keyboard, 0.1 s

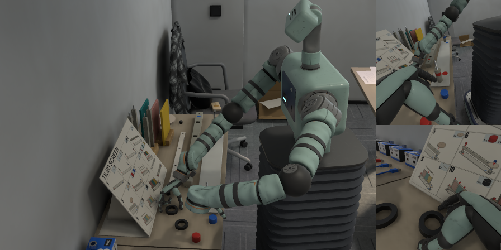R -115 1135 1347, 10 82 -57, -99 0 -17, 45, tips 13 0 104, 13 78 105, 5 37 62. L 58 988 1171, 49 85 20, 37 0 -93, 61, tips 13 10 103, 13 -89 104, 5 -37 63. Base. Camera 1146, -2 49 87, 100 4 0

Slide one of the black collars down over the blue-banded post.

R> x10 L> x14 thumb 0 -1 0 index 1 5 0
